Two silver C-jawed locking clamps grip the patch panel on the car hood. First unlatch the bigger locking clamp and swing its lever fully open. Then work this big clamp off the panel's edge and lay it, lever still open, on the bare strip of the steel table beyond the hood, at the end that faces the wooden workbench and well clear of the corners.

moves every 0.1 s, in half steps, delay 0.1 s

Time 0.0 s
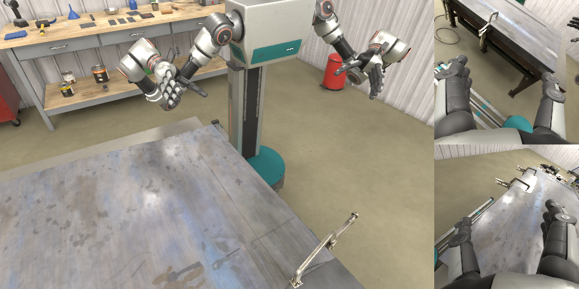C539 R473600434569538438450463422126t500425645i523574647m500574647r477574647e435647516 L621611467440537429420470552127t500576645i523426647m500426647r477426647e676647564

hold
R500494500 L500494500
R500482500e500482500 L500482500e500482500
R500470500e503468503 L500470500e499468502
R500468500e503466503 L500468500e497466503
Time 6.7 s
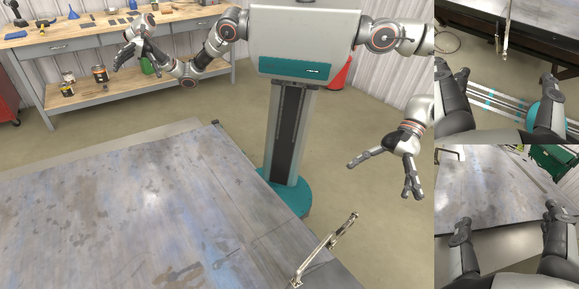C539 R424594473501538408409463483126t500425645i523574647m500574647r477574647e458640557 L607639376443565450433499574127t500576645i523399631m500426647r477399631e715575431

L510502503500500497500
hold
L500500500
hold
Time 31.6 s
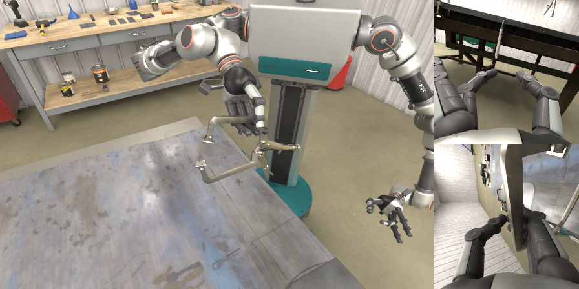C539 R515582364530547417466587537000t500491644i523503646m500506647r477507647e437585464 L638708391421479442444484582034t500526645i523398629m500475646r477399631e690639443

R446496527
R432498534
R421500538
R411498543
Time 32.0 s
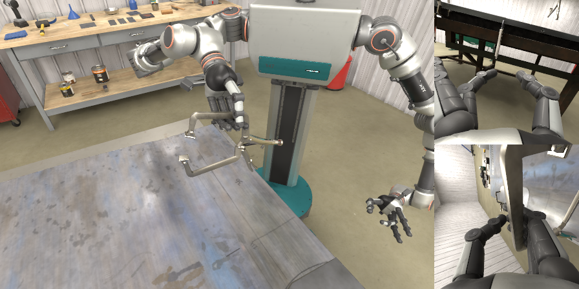C539 R504582369530547417466587537000t500491644i523503646m500506647r477507647e431585472 L638708391421479442444484582034t500526645i523398629m500475646r477399631e690639443

R406498546503500500500
R403496547e464494590
R403498547e469492589
R403498547
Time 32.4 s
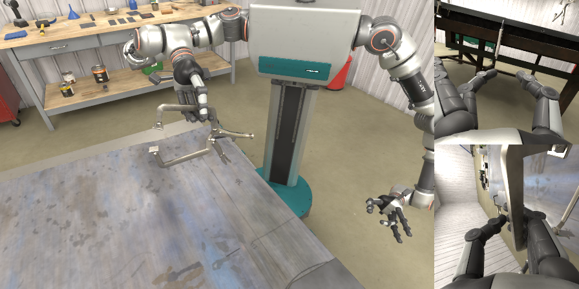C539 R483582379529547417466586537000t500491644i523503646m500506647r477507647e423586491 L638708391421479442444484582034t500526645i523398629m500475646r477399631e690639443

R403500547
R404498545502500501500
R403498544
R403498547
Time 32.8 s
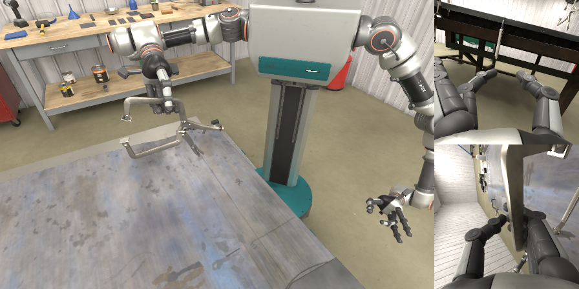C539 R459582390529548417466586537000t500491644i523503646m500506647r477507647e418585514 L638708391421479442444484582034t500526645i523398629m500475646r477399631e690639443

R403498547503500500500
R403498547
R404498545
R404498545
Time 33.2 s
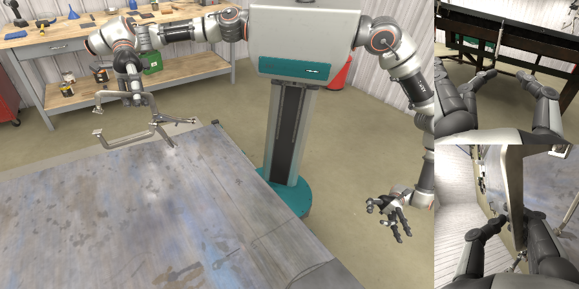C539 R440582399529548417466586538000t500491644i523503646m500506647r477507647e418583525 L638708391421479442444484582034t500526645i523398629m500475646r477399631e690639443

R405498548
R406500549
R409500552
R417500558
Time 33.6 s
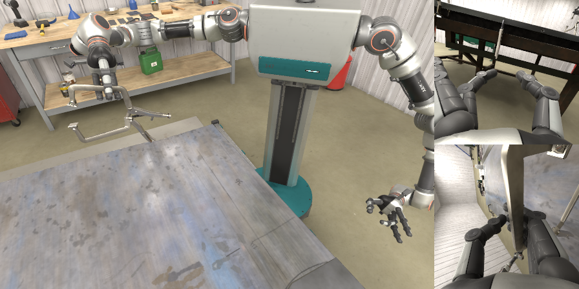C539 R419583409529548417466586538000t500491644i523503646m500506647r477507647e418581535 L638708391421479442444484582034t500526645i523398629m500475646r477399631e690639443

R423502566
R431506573
R439508579
R446512585
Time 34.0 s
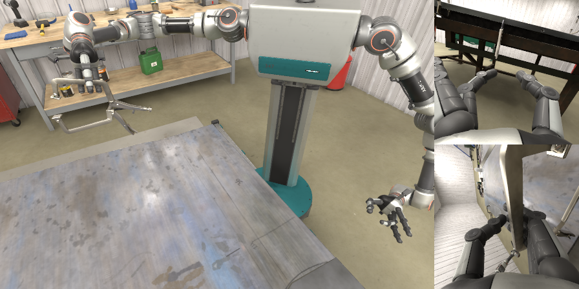C539 R400584425529548417466586538000t500491644i523503646m500506647r477507647e421572548 L638708391421479442444484582034t500526645i523398629m500475646r477399631e690639443

R452518591e522444558
R457520595e523454551
R458524596
R458528596
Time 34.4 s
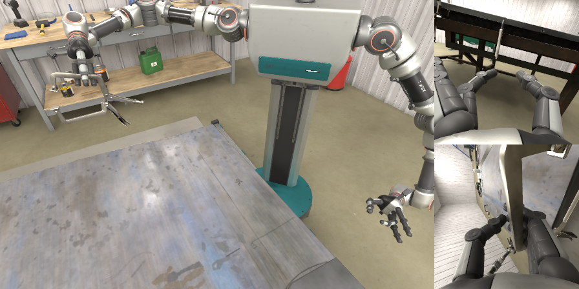C539 R390588443529548417466586538000t500491644i523503646m500506647r477507647e425563557 L638708391421479442444484582034t500526645i523398629m500475646r477399631e690639443

R458528593
R458528593
R458528593
R460530591
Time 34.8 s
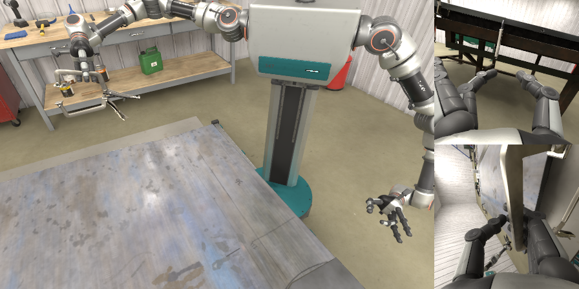C539 R379595466529548417466586538000t500491644i523503646m500506647r477507647e429558565 L638708391421479442444484582034t500526645i523398629m500475646r477399631e690639443

R461532590
R466540578
R470550566
R476564553
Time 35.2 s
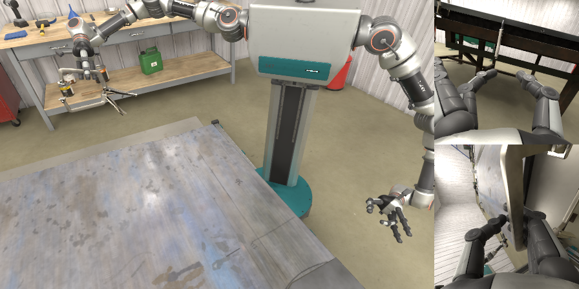C539 R371602483529548417466586537000t500491644i523503646m500506647r477507647e430559566 L638708391421479442444484582034t500526645i523398629m500475646r477399631e690639443

R482572543
R490578528
R494580516504500501500
R499574507
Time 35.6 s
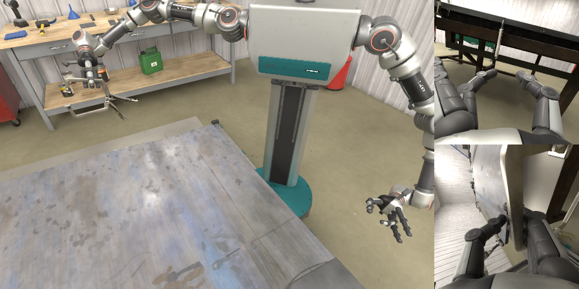C539 R367620493529548417466586537000t500491644i523503646m500506647r477507647e427566562 L638708391421479442444484582034t500526645i523398629m500475646r477399631e690639443

R500562503
R502548501
R502534501
R502516501
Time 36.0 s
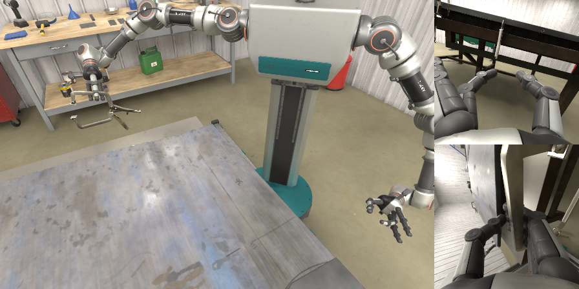C539 R366632494529548417466586538000t500491644i523503646m500506647r477507647e425569559 L638708391421479442444484582034t500526645i523398629m500475646r477399631e690639443

R502504501
hold
hold
hold
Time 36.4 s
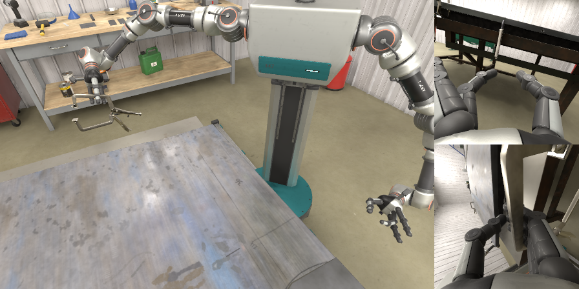C539 R366635494529549418465586538000t500491644i523503646m500506647r477507647e425570558 L638708391421479442444484582034t500526645i523398629m500475646r477399631e690639443

R509500484
R518504466
R526508451
R530508439
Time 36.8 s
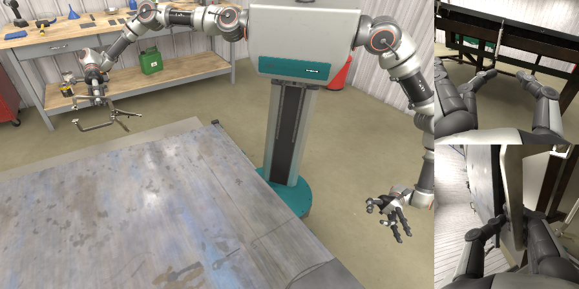C539 R368636490529549418466586538000t500491644i523503646m500506647r477507647e425570559 L638708391421479442444484582034t500526645i523398629m500475646r477399631e690639443

R534510432
R535510430504500501500
R534508432
R533508433507500501500
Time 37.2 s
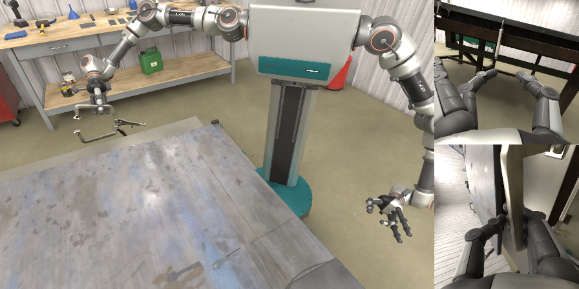C539 R375639476529549418465585539000t500491644i523503646m500506647r477507647e425570558 L638708391421479442444484582034t500526645i523398629m500475646r477399631e690639443

R529512435510500501500
R523514436510502501500
R517520436513502498500
R509526437517504496500
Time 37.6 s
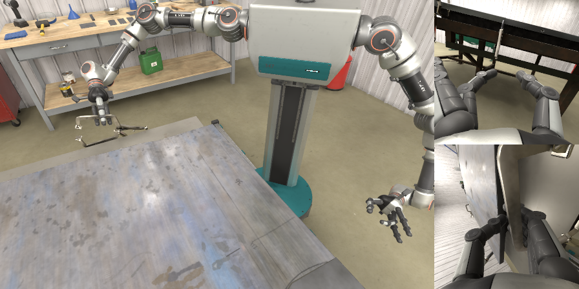C539 R381642461529554421465583544000t500491644i523503646m500506647r477507647e423573555 L638708391421479442444484582034t500526645i523398629m500475646r477399631e690639443

R500532438516508493500
R493536440515512492500
R488542443515514489500
R481544445513518490500
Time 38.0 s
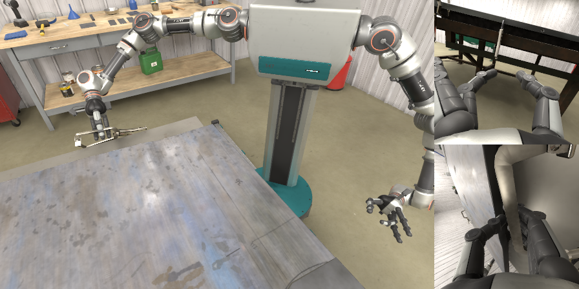C539 R381650446527561426474579556000t500491644i523503646m500506647r477507647e420583542 L638708391421479442444484582034t500526645i523398629m500475646r477399631e690639443

R477546449512522492500
R475546455508522494500
R475544461504522498500
R477542465503522500500
